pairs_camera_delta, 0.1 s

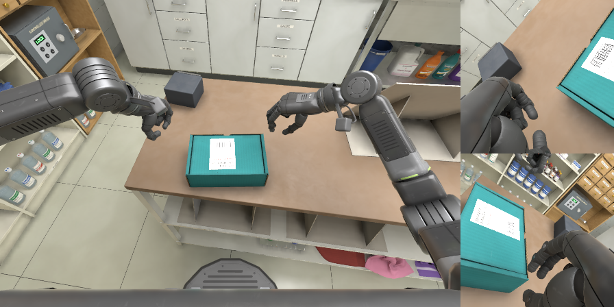R 142 -71 623, -20 50 84, -92 -38 1, 21, tips 15 29 124, 23 65 125, 7 65 125, -10 40 66, -21 39 60. L -187 -56 591, -5 67 74, -36 68 -64, 7, tips 17 -31 106, 18 -63 108, 7 -43 74, -10 -40 66, -21 -39 60. Base. Head 0 55. Camera 1453, 0 -57 -82

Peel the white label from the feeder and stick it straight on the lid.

R: position x=+0 y=+0 z=+0 grip=+1 thumb thumb_x=+0 thumb_y=+0 thumb_z=+0 index index_x=+0 index_y=+0 index_z=+0 middle middle_x=+0 middle_y=+0 middle_z=+0 ring ring_x=+0 ring_y=+0 ring_z=+0 little little_x=+0 little_y=+0 little_z=+0 | L: position x=+1 y=+1 z=-2 thumb thumb_x=+0 thumb_y=+0 thumb_z=+0 index index_x=+0 index_y=+0 index_z=+0 middle middle_x=+0 middle_y=+0 middle_z=+0 ring ring_x=+0 ring_y=+0 ring_z=+0 little little_x=+0 little_y=+0 little_z=+0 | base forward=+0 left=+0 turn_left=+0.0
